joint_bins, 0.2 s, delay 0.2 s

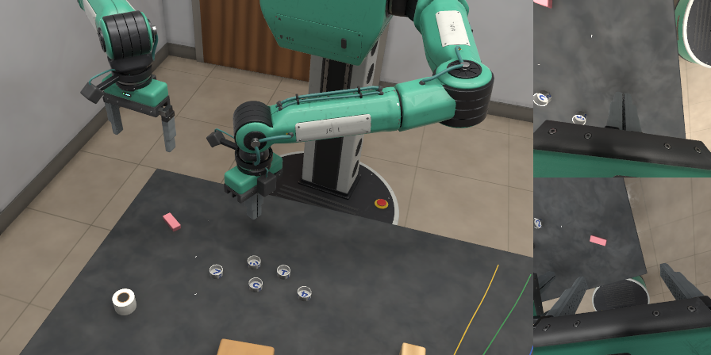R joints 96 26 -86 75 -87 98 -130, 693 -137 987, 0 0 -100, 0 -100 0, 110. L joints 89 23 -96 83 90 -84 -50, 654 79 845, 0 0 -100, -94 34 0, 2. Torso joints 543. Camera 1351 430 1630, -68 -32 -67, -43 90 1

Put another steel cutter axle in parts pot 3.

127 128 128 128 128 127 128 255 127 125 127 107 128 129 111 11 130
